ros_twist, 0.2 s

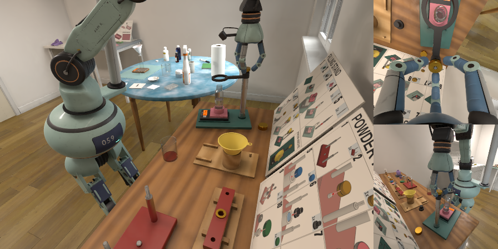R 514 340 225, 0 0 -100, -4 100 0, 35, tips 0 -25 146, 22 13 146, -22 13 147. Base. Camera 766 -400 463, -50 69 -53, 83 56 -6

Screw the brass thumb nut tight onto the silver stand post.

twist: {linear: {x: 0.000, y: 0.000, z: 0.000}, angular: {x: 0.00, y: 0.00, z: 0.00}}
gripper: {position: 0.027}
thumb: {thumb_x: 0.000, thumb_y: 0.018, thumb_z: 0.000}
index: {index_x: -0.021, index_y: -0.010, index_z: 0.000}
middle: {middle_x: 0.021, middle_y: -0.010, middle_z: 0.000}
cmd_vel: {linear: {x: 0.000, y: 0.000}, angular: {z: 0.00}}
